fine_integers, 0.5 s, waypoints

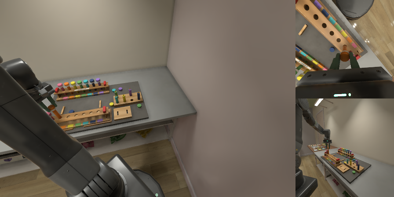R 534 -16 172, 0 0 -100, -32 95 0, 28. Base. Camera -114 -59 654, 48 -51 -71, -73 -68 0
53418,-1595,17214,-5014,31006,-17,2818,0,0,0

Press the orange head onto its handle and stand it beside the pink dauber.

53417,-1616,13784,-5013,30991,-22,1826,-7,-13,1
